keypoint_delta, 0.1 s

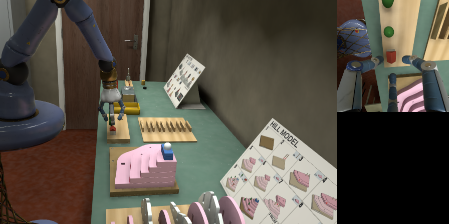R -201 522 1187, 11 99 1, 94 -10 -33, 48, tips 0 -32 146, 28 16 147, -28 16 146. Base. Camera 617, 3 36 93, 100 -9 0

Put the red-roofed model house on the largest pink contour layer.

R501509500496501501504500498t500500500i500500500m500500500
